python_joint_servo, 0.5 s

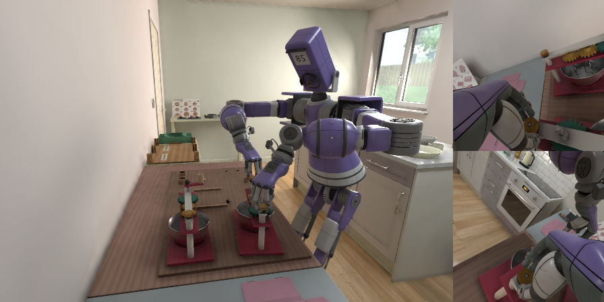R joints 109 20 -94 90 109 -54 -32, 446 88 180, 0 -1 -100, -10 100 -1, 29, tips 14 25 124, 24 69 125, 6 69 125, -10 40 65. L joints 108 65 -94 109 54 -71 70, 532 300 179, 0 0 -100, -95 -32 0, 29, tips 15 -25 124, 23 -68 125, 7 -69 125, -10 -41 64. Torso joints 487. Base. Camera 913 870 542, -40 -88 -28, -91 41 0
right.servo_j([1.898, 0.353, -1.646, 1.575, 1.902, -0.934, -0.567])
right.gripper.move(0.029)
right.move_thumb(0.014, 0.025, 0.124)
right.move_index(0.024, 0.069, 0.125)
right.move_middle(0.006, 0.069, 0.125)
right.move_ring(-0.010, 0.040, 0.065)
left.servo_j([1.885, 1.130, -1.636, 1.902, 0.944, -1.235, 1.222])
left.gripper.move(0.029)
left.move_thumb(0.015, -0.025, 0.124)
left.move_index(0.023, -0.068, 0.125)
left.move_middle(0.007, -0.069, 0.125)
left.move_ring(-0.010, -0.041, 0.064)
torso.move(0.487)
base.move(0.000, 0.000, 0.000)

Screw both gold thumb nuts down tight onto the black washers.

right.servo_j([1.830, -0.025, -1.534, 0.918, 2.129, -1.694, -1.747])
right.gripper.move(0.025)
right.move_thumb(0.015, 0.028, 0.124)
right.move_index(0.024, 0.067, 0.125)
right.move_middle(0.007, 0.066, 0.125)
right.move_ring(-0.010, 0.040, 0.066)
left.servo_j([1.864, 0.787, -1.604, 1.620, 1.017, -1.897, 2.137])
left.gripper.move(0.025)
left.move_thumb(0.015, -0.028, 0.124)
left.move_index(0.023, -0.066, 0.125)
left.move_middle(0.007, -0.067, 0.125)
left.move_ring(-0.010, -0.041, 0.065)
